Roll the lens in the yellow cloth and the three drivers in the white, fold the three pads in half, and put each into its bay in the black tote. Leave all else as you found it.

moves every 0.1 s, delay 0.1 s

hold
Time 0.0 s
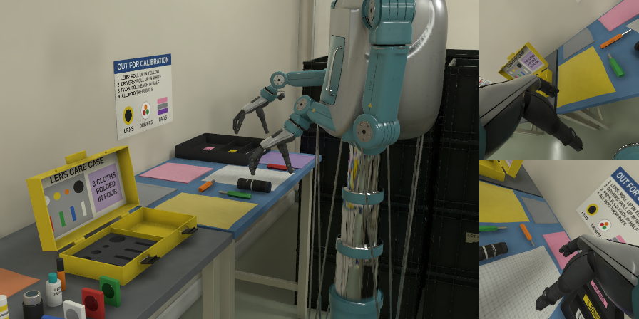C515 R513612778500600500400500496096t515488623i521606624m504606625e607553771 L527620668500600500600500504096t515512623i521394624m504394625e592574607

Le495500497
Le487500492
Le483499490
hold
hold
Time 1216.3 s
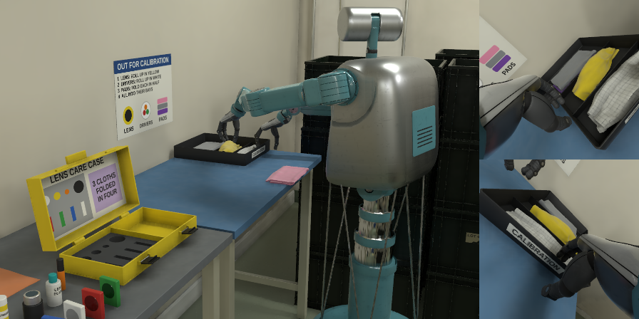C515 R532648865493600503408493539070t515505624i521589625m504589625e629598840 L491632828505600507582500442030t515475624i521431625m504430625e520577738

R499503491t500498500i500502500m500502500
R499503491501500501500t500493500i500506500m500506500
R499502491501500501500t500498500i500503500m500502500
R499501493t500495500i500505500m500505500
R500501495
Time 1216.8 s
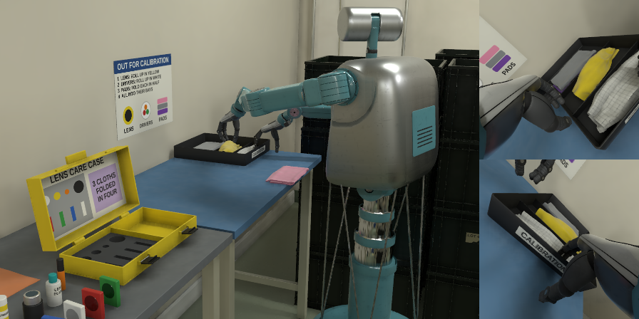C515 R532649861491600504409490539085t515497624i522597626m504596625e630601838 L491632828505600507582500442030t515475624i521431625m504430625e520577738

R500501497
hold
hold
R500496500t500501500 L502500500t500502500i500498500m500499500
R500490500 L505500499t500503500i500497500m500497500
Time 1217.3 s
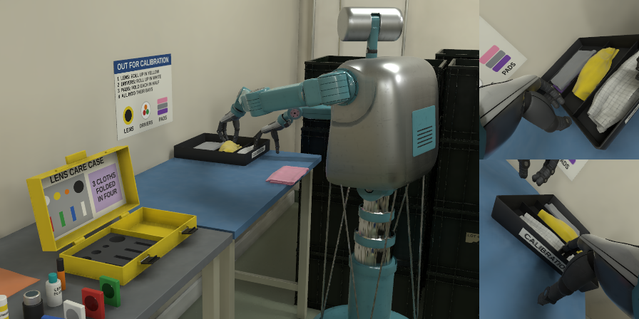C515 R532650859491599504409490539091t515494624i522599626m504599625e630601838 L491632828505600507582500442030t515475624i521431625m504430625e520577738

R500486501499500499500t500505501i499497501m500498500 L508500498t500504500i500496500
R500485501499500498500t500502500i500498500 L509500498
R499485501499500497500t500503500i500499500m500499500 L510500499t501504500i500496500m500496500
R500486502499500496500t500506501i500497500m500498500 L512500499t501502500i500498500m500498500
R501488503498500496500t500501500i500498500m500497500 L513500498500501500500t500505500i500495500m500494500
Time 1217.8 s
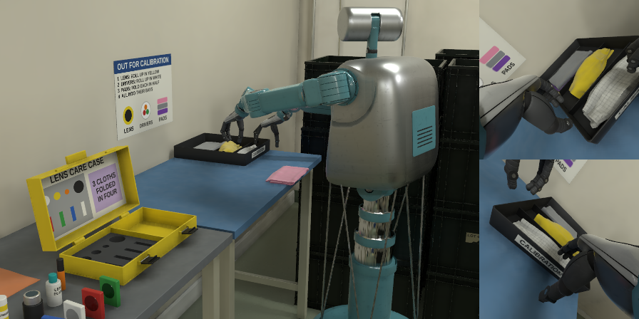C515 R532642860494600503408493539085t515498625i521597626m504598625e629598840 L496632828505600507581500442040t515480624i521426625m504426625e519578737

R503489505498500496500t500501500i500499500m500499500 L514500498t500502500i500498500m500498500
R506489507498500495500t500498499m500498500 L515500498t500507500i500493500m500493500
R508490509497500494500t500502499i500497499m500495500 L515500498500500499500t500502500i500498500m500498500
R509491510497501493500t500503500 L515500498t500507500i500494500m500494500
R509493511497501493500t500504500i500495500m500495500 L515500498500501499500t500502500i500499500m500499500
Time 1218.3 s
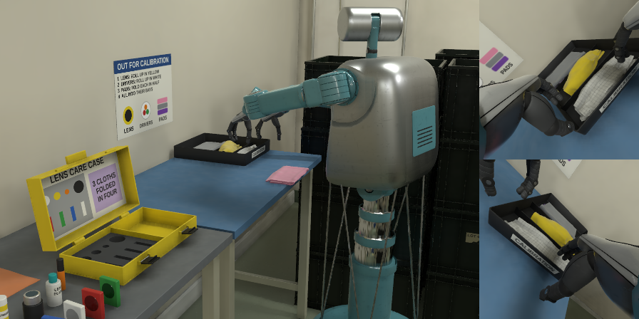C515 R535637863503600498408504540078t515501624i521593625m504593625e627593842 L504632826505600507581500441051t515486624i521420625m504420625e518580735

R509495510497501494500t500505500i500494500m500495500 L516500498t500507500i500493500m500494500
R508497509498501494500i500494500m500495500 L516500498t500502500i500498500m500498500
R507498508498501494500t500504500i500495500m500495500 L516500499t500507500i500493500m500493500
R507499507498500494500t500504500i500495500m500495500 L516500498t500502500i500498500m500498500
R506500507498500495500t500504500i500495500m500495500 L516500498501501500500t500507500i500493500m500493500e499499499
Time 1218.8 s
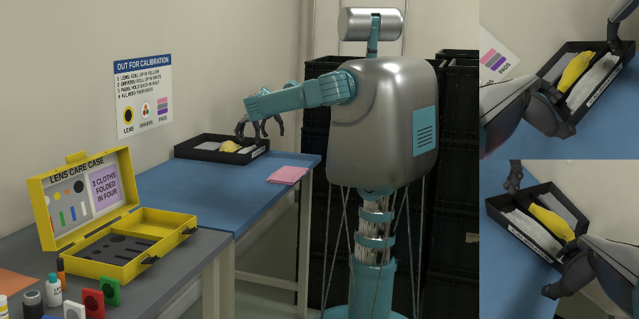C515 R540635868515599493410516541064t515507624i521585625m504585625e624589843 L513632825506600507581500441065t515493625i521413625m504413625e518581734

R506500506497501495500t500506500i500495500m500495500 L515500498t500503500i500498500m500498500
R506500506497501495500i500495500m500495500 L513499499t500508500i500493500m500493500
R506500506498501495500t500506500i500495500m500495500 L513500499t500503500i500498500m500497500
R506500506498500495500i500495500m500495500 L512500499t500507500i500493500m500492500
R505500505498500495500t500504500i500495500m500495500 L511500498500501499500t500503500i500497500m500496500
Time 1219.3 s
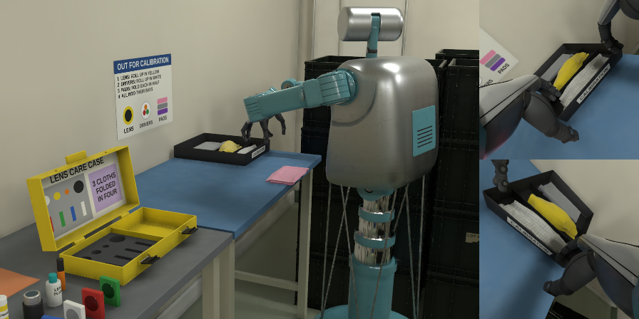C515 R544635871524596489413527541049t515514624i521578625m504577625e621586843 L520632825506599508580501440079t515500625i521406626m504406625e518581734

R504500504498500496500t500504500i500495500m500496500 L509500499t500508500i500492500m500492500
R504501503499500496500t500504500i500496500m500496500 L508500499t500503500i500497500m500497500
R503500503499501497500t500504500 L507500499t501505499i500495499m500494500
R502500502t500501500i500499500m500499500 L505500499
R501500501500500499500t500504499i500497499m500498499
